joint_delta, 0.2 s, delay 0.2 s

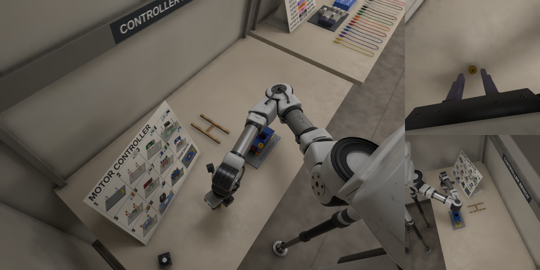R joints 36 80 -107 144 -109 89 111, 453 170 49, 0 0 -100, -1 -100 0, 38. Torso joints 685. Base. Camera 291 412 900, 42 -38 -83, -64 -77 2

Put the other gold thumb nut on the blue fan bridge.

R503481443480443476492500 B500500500
